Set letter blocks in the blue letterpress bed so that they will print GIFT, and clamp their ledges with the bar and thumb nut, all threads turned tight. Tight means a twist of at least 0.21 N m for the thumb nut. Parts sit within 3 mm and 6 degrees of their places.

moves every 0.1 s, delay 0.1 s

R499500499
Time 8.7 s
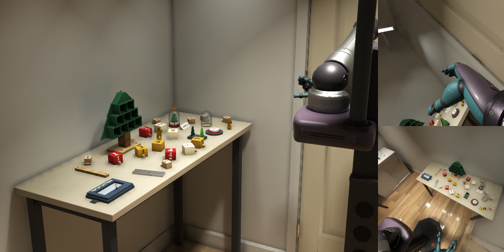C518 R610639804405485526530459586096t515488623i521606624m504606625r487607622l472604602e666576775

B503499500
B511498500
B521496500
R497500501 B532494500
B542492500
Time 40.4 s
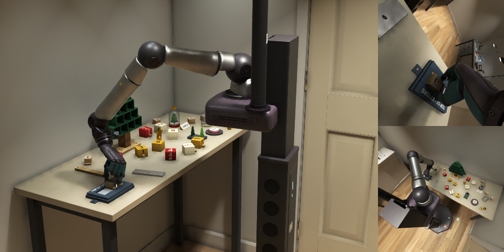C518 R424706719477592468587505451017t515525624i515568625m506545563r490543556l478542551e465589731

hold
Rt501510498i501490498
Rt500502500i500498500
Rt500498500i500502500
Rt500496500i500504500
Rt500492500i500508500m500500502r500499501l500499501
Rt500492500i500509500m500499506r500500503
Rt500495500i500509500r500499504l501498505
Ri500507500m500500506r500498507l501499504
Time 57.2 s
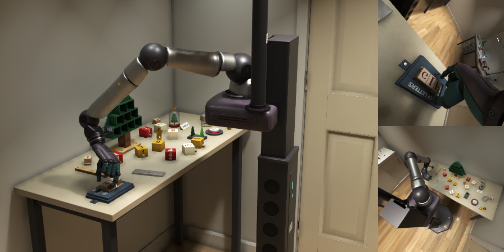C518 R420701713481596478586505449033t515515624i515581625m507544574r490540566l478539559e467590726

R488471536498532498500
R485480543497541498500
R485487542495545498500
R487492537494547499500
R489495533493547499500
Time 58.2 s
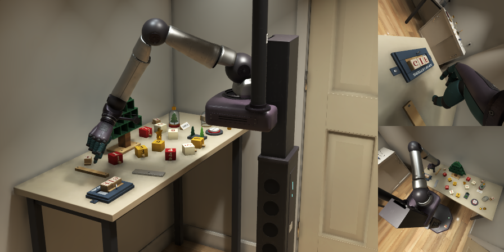C518 R408690739467594493483487402031t515515624i515578625m507544574r490540566l478540560e468571745

R493498523487546500500
R493499522486546500500
R493499522486547500500e501497502
R493499522485547500500e501499496
R493499522485546500500e501500491
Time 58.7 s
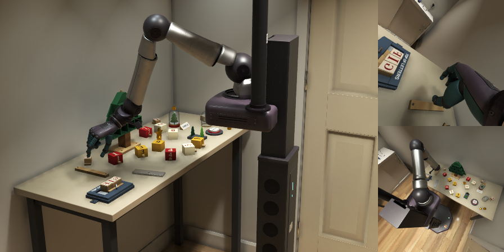C518 R404690749465594497427471438031t515515624i515578625m507544574r490540566l478540560e469568750

R493500522484546500500e501501488
R493499522484546500500
R492500523484546500500
R492500522484546500500
R491500524484546500500
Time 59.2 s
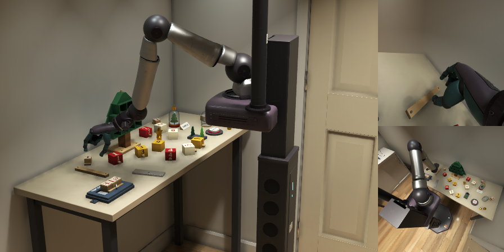C518 R401690758465594499406465504031t515515624i515578625m507544574r490540566l478540560e469568746

R491500524484546500500
R490500527485546501500
R490501527485546501500e504518454
R490501526487541502500e505523451
R489501523489535502500e503523462
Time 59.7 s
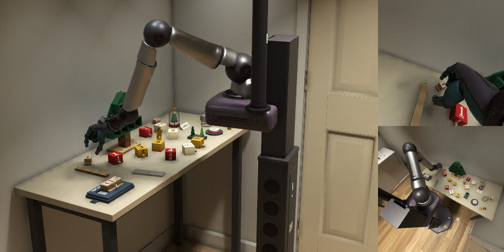C518 R397691770466594501431474568031t515515624i515578625m507544574r490540566l478540560e470571735

R489501522490530503500e497517488
R486504529489531503500e488509524
R485509537488535503500e481508552
R487516538488533502500e480513557
R491521531490527501500
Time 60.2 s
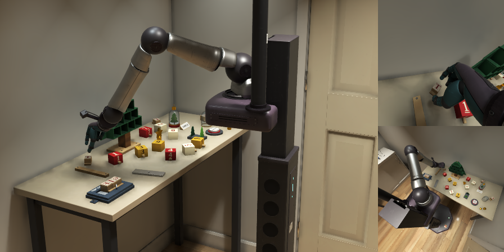C518 R390693781462593503472485595031t515515624i515578625m507544574r490540566l478540560e468577734

R496519519493517501500
R499514509497509501500
R501508503
hold
hold
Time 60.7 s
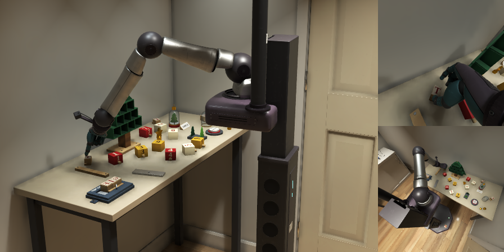C518 R388700788462593504491493599031t515515624i515578625m507544574r490540566l478540560e463583746

hold
R501502501
R501506501
R501512501
R501516501
R502518501
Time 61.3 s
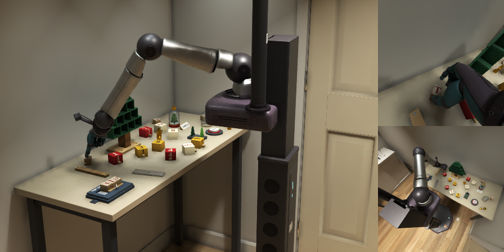C518 R388702788462593504492492599031t515515624i515578625m507544574r490540566l478540560e463585746

R502517501
R502512501
R501507500
R501503500
hold
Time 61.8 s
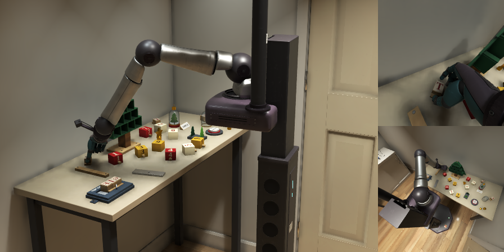C518 R388708788462593504492492599031t515515624i515578625m507544574r490540566l478540560e461591746

hold
hold
Rt500505500i499494500
Rt500511500i499488500
Rt500511500i500488500
Rt500510500i500494500
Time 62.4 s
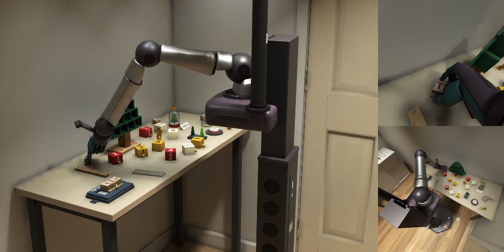C518 R388709788462593504491492599021t515521624i515571626m507544574r490540566l478540560e461591746

Rt501500500i501496499
Rt501506498i502490497m500500498r500500499l501500499
Rt501512496i502483495m500500497r500500497l501500497
Rt501516496i502484496
R501498501t501517496i502484496m500500497r500500497
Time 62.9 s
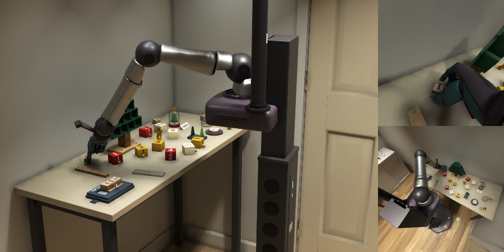C518 R388709788462593504491492599018t515523624i515567625m507544572r490540564l479540558e461591746

R501493501m500500497r500500497l501500498
R502485500t501517496m500500497l501500498
R502472498m500500497r500500497l500500498
R504462493500498500500m500500497r500500497l500500498e509468496
R509459475500494499500e514462484
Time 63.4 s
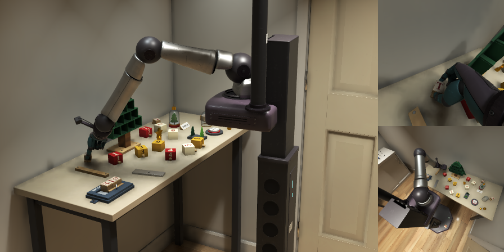C518 R389703788462592504491492599017t515523624i515566625m507544568r490540560l479540555e462587746

R515463456501490499500m500500497r500501498l500501498
R520472439502485498500
R523481431504481498500t502517496m500500497r499501498l500501498
R524489428506476499500
R524493428507472500500
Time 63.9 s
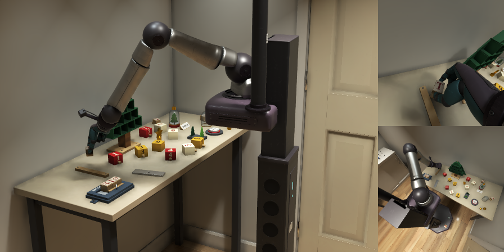C518 R395691767464593500473490596017t515523624i515566625m507544564r490541557l479541552e470573735

R524496429507469500500m500501499r500502499l500501499
R524497430506467500500
R524499431502467499500
R524501430498468498500
R524503429494472498500
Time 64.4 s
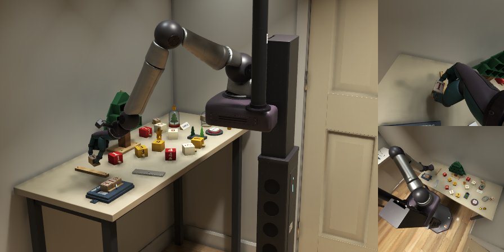C518 R405690737466594491434483573018t515523624i515566625m507545562r490543556l478542551e482569715

R523505429491475498500
R522512433491480498500
R519518441493485498500
R513524460495491499500
R507526479
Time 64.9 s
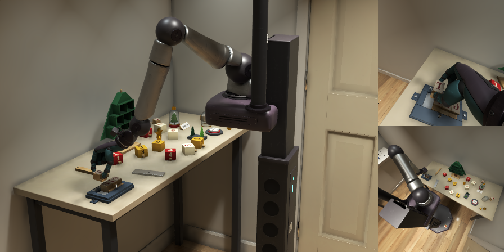C518 R415694708475593473414492551018t515523624i515566625m507545562r490543556l478542551e483566715

R503522494
R502515500
hold
hold
hold
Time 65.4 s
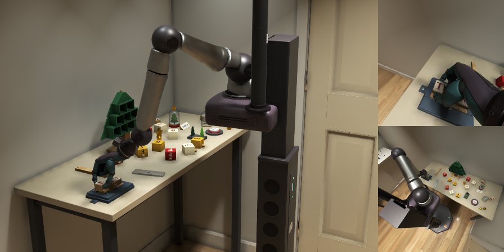C518 R416702705476592470413493549018t515523624i515566625m507545562r490543556l478542551e479573714

hold
R501500502
R501500504500501499500
R501501505499501498500
R501503504
R501505502
R501506501500500500500
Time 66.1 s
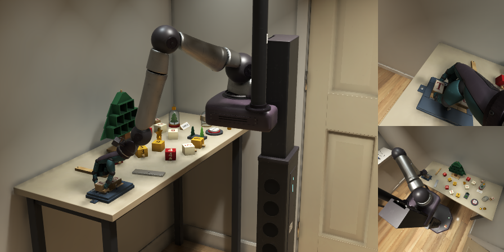C518 R416703706477593470413495550018t515523624i515566625m507545562r490543556l478542551e479573715

R501506501
R502506501
R502506501
R501505501
R501503501
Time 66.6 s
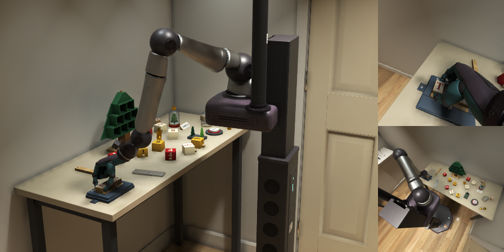C518 R416706706477593470413495550018t515523624i515566625m507545562r490543556l478542551e477576715

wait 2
Rt501511498i501490498
Rt500503500i500498500
Rt500498500i500502500
Rt500496500i500503500
Rt500494500i500508500m500500501r500500501l500500501
Rt499484500i500517500m500499505r500498504l500498504
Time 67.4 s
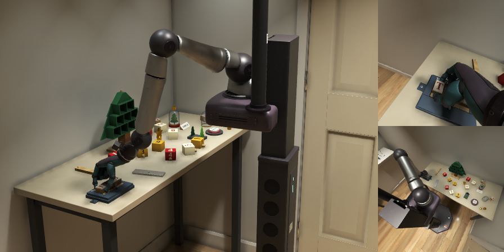C518 R416706707477593470413495550022t516520624i515569625m507545562r490543556l478542551e477577715

Rt499482500i500514500m500498507r500499504l500499503
Rt499485500m499498508r500498506l501498505
Rt499485500m499500506r500499505l500500503
Rt499485499m499501505r500500504l500500503
Rt498484499m500501503r500500502l500500502
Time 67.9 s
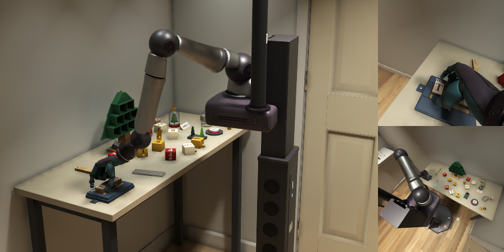C518 R415706707477593470413494550040t516509625i515584626m506543572r490540563l478540556e477577716

Rr500500502
Rt498497500
Rt498500500l501500501
Rt498502500r500500501
Rt498504500
Rt498505500l500499501
Rt498506500
Rt498507500
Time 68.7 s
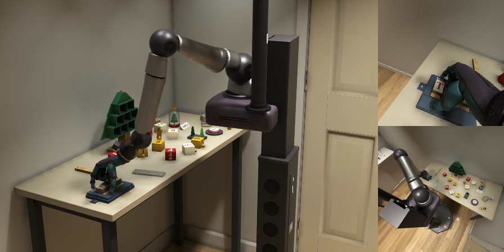C518 R416706706477593470413495550046t515503624i515584626m506544574r490540566l478539559e477576716

Rt498507501
Rt498507501
Rt498507501
Rt498507500
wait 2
Rt498505500
R501499501
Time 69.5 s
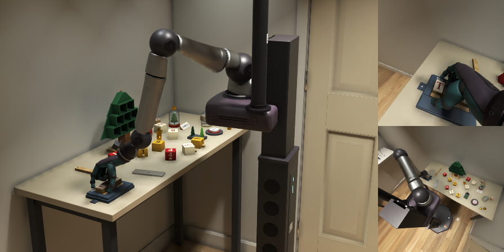C518 R416706706478593470413495550040t515509624i515584626m506544574r490540566l478539560e477576716

R501493501t497504500
R501485501501500501500
R503472503502500501500t500500499
R508463509504499501500t502498500e520469495
R520462523508499502500t502497500
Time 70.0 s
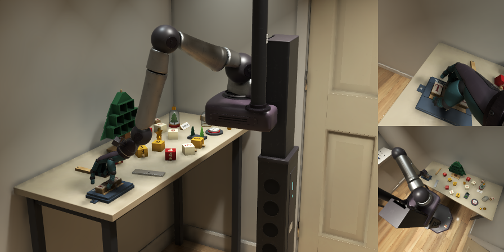C518 R416701707477593471413494550037t513512624i515584626m506544574r490540566l478539560e479573715

R532468536512498503500
R542478548516497506500
R546487554517495507500
R548493557515493505500
R547497558512492500500
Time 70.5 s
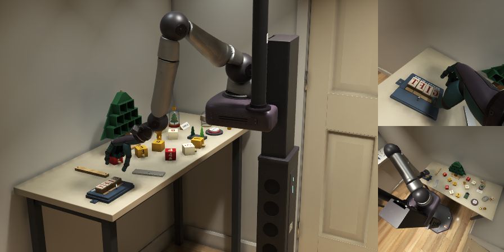C518 R430690725471595488412479543039t515510624i515584626m506544574r490540566l478539560e487562714

R546500557510491492500e492493520
R544504556509492484500e493489526
R542509554509493479500e492490527
R538515549509495479500e489497525
R529521538507497484500e485508517
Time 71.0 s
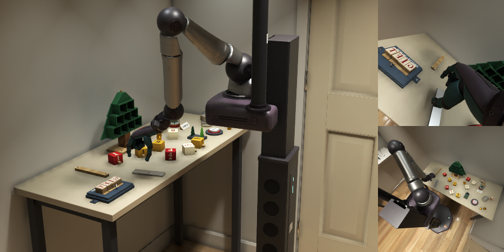C518 R448692749488599500405489530039t515510624i515584626m506544574r490540566l478539560e483559722

R519523524505498489500e485515509
R510518512e488516502
R505512505e493511499
R503506502500500499500e496506499
hold
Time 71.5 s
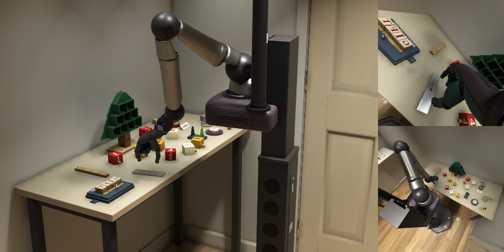C518 R455700757501600505404499527039t515510624i515584626m506544574r490540566l478539560e478563727

hold
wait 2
Rt500497500i500504499m500500502
Rt500484499i501518496m499504513r500499506l500500502
Rt499470495i503533490m498532537r498514534l500502521
Rt500462486i505533487m498564537r494552548l496528543
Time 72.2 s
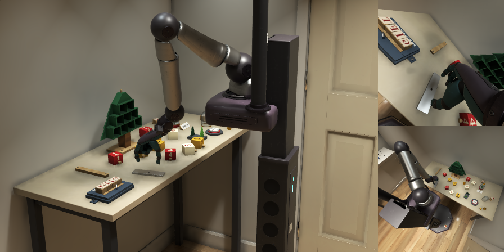C518 R455700757501600505404499527054t515501624i515595623m506545582r490539570l478539561e478564727

Rt498470484i505527486m499578519r497579534l491570534
Rt499483488i503516490m500555500r499576505l490579506
Rt501493493r502544490l492559482
Rm500510495r501519491l500522485
Rt502501500i501497502m500501501r501502501
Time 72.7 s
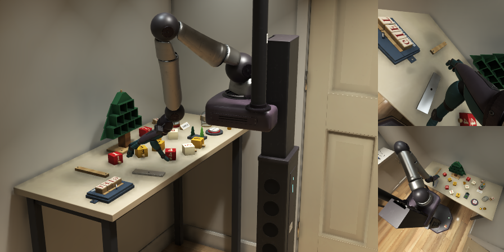C518 R455700757501600505404499527096t514465608i521630607m504625611r487627607l468620589e478564727

R501503500i500498501m500501500r500498503
R501508500t500504502i500497502m500498501
R501517501t500503503i500497503m500498502
R500526501t500502502i500499501m500499501
R501531501t500499499
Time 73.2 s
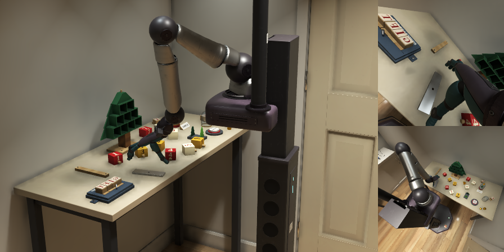C518 R455703757501600505404499527096t515468610i521626610m504626612r487626609l470621588e476567726

R501530500t500501500i500499501
R501524500t500505504i500496503m500498501
R501516500t500501502i500501500m500501500
Rt500502502i500498501m500498501
R501503501t500497498i500501499m500501500
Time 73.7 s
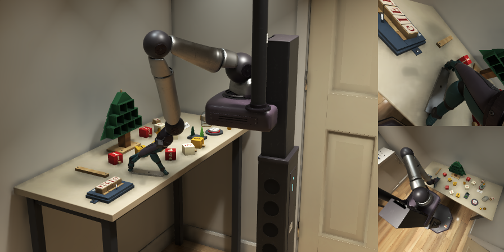C518 R454714757501600505404499527096t515470612i521625612m504625612r487626609l470621588e471579725

Rt500498499
Rm500501500
hold
hold
Rt500505504i500493506m500491507r500491507l501493507
Rt500512508i500489509m500488509r500488509l501490509
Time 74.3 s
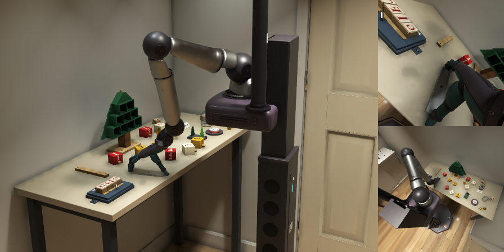C518 R454715757501600505404499527096t516468611i521625611m504626613r487626609l470621588e470580726

Ri500491507m500491506r500492506l501494506
R502501500t500505503i500499500m500497500r500497502l501497502
Rt500504501
Rt500506502i500498500m500498500r500498501l500498502
Rt500506502i500497501m500497501
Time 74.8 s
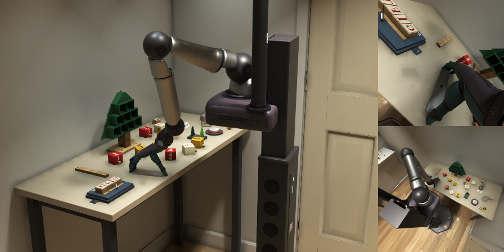C518 R454714757501600505404499527096t515474616i521619616m504621616r488616616l472613596e470580725

Rt500506503i500496502m500496502l500498502
Rt500507503i500494503m500494503r500498501
hold
R501499500t501509504i500494503m500494503
R502493500t501510504i499493503m500493503l500499501
R502484500500501500500t501511504i499492503
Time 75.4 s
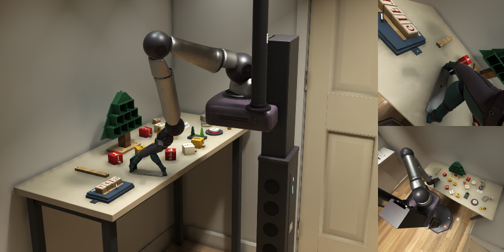C518 R454714757500600505404499527096t515476617i521618617m504619618r488613618l472611598e470579725

R501470499499504502500t500512505i499491504r500499501
R499459496498509506500t499513505i499489505m501494502l500499501
R496453489497517510500e532459480
R491454480495525514500t499515505i500489504
R487462472492533516500
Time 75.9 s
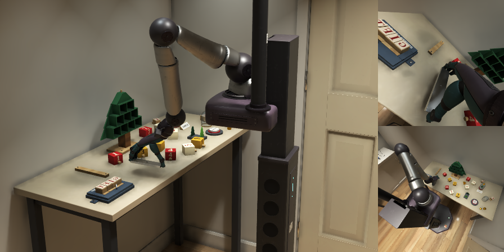C518 R453700755494600503408493539096t515477617i521617617m504618619r488612619l472609599e477568724

R485472468488539517500
R484482466486542515500
R484488466484544512500e520490485
R484493467484544507500i499488505e503489509
R484496468484543501500e488490527
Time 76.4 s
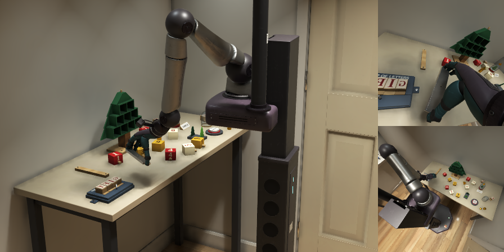C518 R445690741472596496447488584096t515477617i521617617m504618619r488612619l472609599e491559711

R482498468486544494500e476496539
R481499466488544488500
R479501462491545483500
R478503460493543479500t501514505
R476508456496539478500
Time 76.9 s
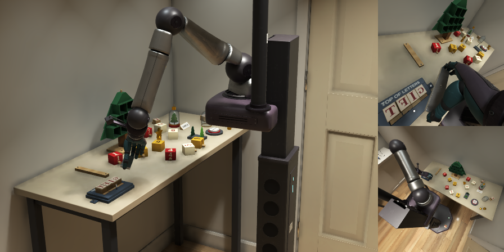C518 R437690727479598497508505600096t515477617i521617617m504618619r488612619l472609599e482559724

R475513455498533478500e459573512
R480519463500525482500e465576510
R487524477501517488500e473570508
R494522490501510494500e484549506
R498517497e490532506
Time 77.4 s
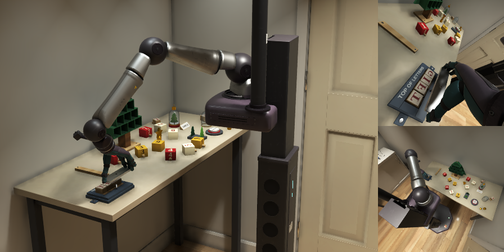C518 R429697711504600500547498588096t516477617i521617617m504618619r488612619l472609599e467585730

R500509500500502499500
hold
Ri499487504
hold
R501499500
